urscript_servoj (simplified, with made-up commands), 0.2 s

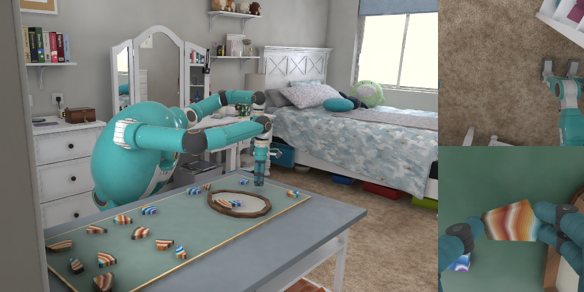R joints 117 35 -66 69 -92 99 -45, 591 -19 61, -1 0 -100, 25 -97 -1, 44, tips 0 -32 145, 12 27 147, -12 30 146. L joints 58 106 -16 112 -73 95 -57, 428 406 110, 0 0 -100, 0 -100 0, 126, tips 0 75 145, 12 -74 147, -12 -74 147. Torso joints 343. Base. Camera 1044 -1413 575, -40 88 -25, 91 42 2
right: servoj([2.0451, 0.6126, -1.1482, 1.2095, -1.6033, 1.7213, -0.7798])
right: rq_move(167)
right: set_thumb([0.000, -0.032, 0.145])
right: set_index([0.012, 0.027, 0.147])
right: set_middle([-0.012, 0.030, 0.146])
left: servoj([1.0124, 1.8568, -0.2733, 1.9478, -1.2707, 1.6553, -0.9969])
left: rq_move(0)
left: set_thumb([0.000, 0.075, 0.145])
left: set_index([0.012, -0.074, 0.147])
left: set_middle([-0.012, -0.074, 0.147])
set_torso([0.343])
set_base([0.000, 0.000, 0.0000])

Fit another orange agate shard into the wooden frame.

right: servoj([1.9945, 0.7543, -1.1272, 1.3977, -1.5666, 1.7441, -1.1732])
right: rq_move(196)
right: set_thumb([0.000, -0.021, 0.143])
right: set_index([0.012, 0.018, 0.145])
right: set_middle([-0.012, 0.021, 0.145])
left: servoj([1.0136, 1.8556, -0.2731, 1.9488, -1.2722, 1.6574, -0.9952])
set_base([0.000, 0.000, 0.0002])
